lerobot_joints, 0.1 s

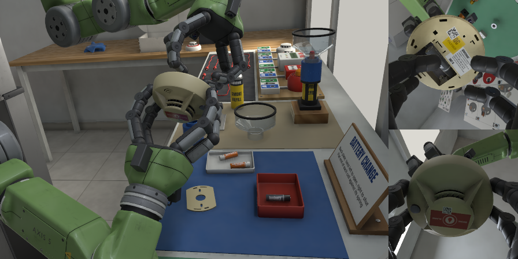R joints 14 24 -3 59 -105 132 -51, 537 -100 283, 4 82 57, -100 6 -2, 84, tips 20 -53 146, 18 47 147, -18 47 147, -18 -54 146. L joints -9 12 78 22 96 -129 -61, 555 -68 308, -9 -74 -67, 63 48 -61, 28, tips 18 24 131, 18 -20 131, -18 -50 147, -18 21 131. Torso joints 741. Base. Camera 747 -548 465, -36 83 -43, 93 36 -9
{"right_j1.pos": 13.7, "right_j2.pos": 23.8, "right_j3.pos": -2.6, "right_j4.pos": 59.2, "right_j5.pos": -104.8, "right_j6.pos": 131.9, "right_j7.pos": -51.5, "right_grip.pos": 66, "right_thumb_x.pos": 19.5, "right_thumb_y.pos": -53.1, "right_thumb_z.pos": 145.9, "right_index_x.pos": 18.4, "right_index_y.pos": 46.5, "right_index_z.pos": 147.2, "right_middle_x.pos": -18.4, "right_middle_y.pos": 47.4, "right_middle_z.pos": 147.5, "right_ring_x.pos": -18.4, "right_ring_y.pos": -54.4, "right_ring_z.pos": 145.9, "left_j1.pos": -9.1, "left_j2.pos": 12.0, "left_j3.pos": 78.1, "left_j4.pos": 21.9, "left_j5.pos": 95.9, "left_j6.pos": -128.7, "left_j7.pos": -60.6, "left_grip.pos": 22, "left_thumb_x.pos": 18.4, "left_thumb_y.pos": 24.3, "left_thumb_z.pos": 130.8, "left_index_x.pos": 18.4, "left_index_y.pos": -20.0, "left_index_z.pos": 130.8, "left_middle_x.pos": -18.4, "left_middle_y.pos": -50.3, "left_middle_z.pos": 146.7, "left_ring_x.pos": -18.4, "left_ring_y.pos": 20.6, "left_ring_z.pos": 130.7, "t1.pos": 741.2, "forward.pos": 0.0, "left.pos": 0.0, "turn_left.pos": 0.0}

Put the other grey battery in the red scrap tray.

{"right_j1.pos": 13.7, "right_j2.pos": 23.8, "right_j3.pos": -2.5, "right_j4.pos": 59.3, "right_j5.pos": -104.7, "right_j6.pos": 131.9, "right_j7.pos": -51.4, "right_grip.pos": 55, "right_thumb_x.pos": 18.5, "right_thumb_y.pos": -15.5, "right_thumb_z.pos": 140.8, "right_index_x.pos": 19.4, "right_index_y.pos": -1.2, "right_index_z.pos": 134.3, "right_middle_x.pos": -17.4, "right_middle_y.pos": -1.5, "right_middle_z.pos": 134.5, "right_ring_x.pos": -17.4, "right_ring_y.pos": 3.2, "right_ring_z.pos": 131.8, "left_j1.pos": -9.1, "left_j2.pos": 8.1, "left_j3.pos": 81.3, "left_j4.pos": 22.2, "left_j5.pos": 94.8, "left_j6.pos": -125.2, "left_j7.pos": -53.8, "left_grip.pos": 17, "left_thumb_x.pos": 18.4, "left_thumb_y.pos": 20.3, "left_thumb_z.pos": 129.8, "left_index_x.pos": 18.4, "left_index_y.pos": -17.0, "left_index_z.pos": 129.8, "left_middle_x.pos": -18.4, "left_middle_y.pos": -45.3, "left_middle_z.pos": 146.7, "left_ring_x.pos": -18.4, "left_ring_y.pos": 17.6, "left_ring_z.pos": 129.6, "t1.pos": 741.2, "forward.pos": 0.0, "left.pos": 0.0, "turn_left.pos": 0.0}
